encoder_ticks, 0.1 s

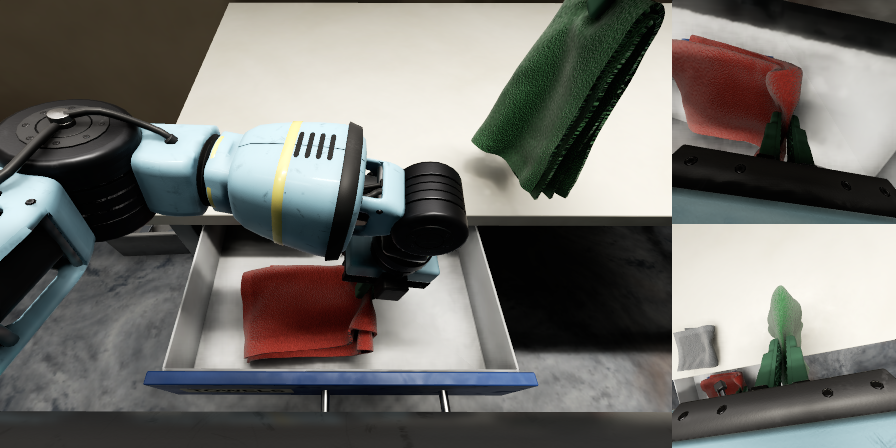R joints 145 48 -84 96 91 -96 47, 580 -276 1063, 37 0 -93, 1 -100 0, 8. L joints 115 -1 -98 95 83 -94 97, 400 -47 748, 0 21 -98, -1 -98 -21, 9. Torso joints 313. Base. Head 0 56. Camera 214 0 1201, 56 0 -83, 0 -100 0
3703,2599,1090,3136,3087,954,2583,8,3361,2036,928,3127,2991,975,3147,9,313,0,0,2048,2049,2684

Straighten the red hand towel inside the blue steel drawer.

3704,2599,1091,3136,3088,954,2582,4,3350,1994,928,3076,2983,993,3138,5,312,0,0,2048,2050,2685
